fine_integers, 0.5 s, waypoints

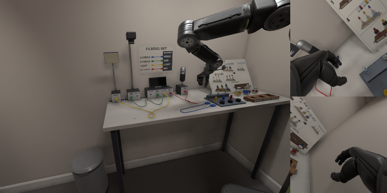R 462 -213 965, 72 -5 -69, 69 11 71, 30, tips 12 18 104, 20 61 105, 5 61 105, -8 33 56, -18 33 50. L 403 379 930, 0 0 -100, -86 -50 0, 34, tips 13 -16 105, 20 -62 105, 5 -63 105, -8 -34 56, -18 -33 50. Base. Camera -559 507 1164, 89 31 -33, 31 -95 -4
46206,-21291,96549,16392,17988,6486,3023,1240,1790,10428,2035,6074,10526,543,6071,10491,-795,3350,5580,-1784,3256,5019,40320,37919,92991,-27221,15619,44,3426,1260,-1572,10460,1954,-6240,10532,525,-6275,10525,-803,-3389,5569,-1802,-3286,4986,0,0,0

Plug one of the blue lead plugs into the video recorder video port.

46116,-21381,96575,16369,18069,6509,3019,1230,1786,10427,2034,6067,10526,541,6064,10491,-795,3350,5489,-1770,3258,5024,40309,37912,92989,-27234,15608,33,3458,1285,-1557,10429,1976,-6187,10563,531,-6349,10501,-803,-3392,5526,-1788,-3286,4990,-1906,-5131,1176
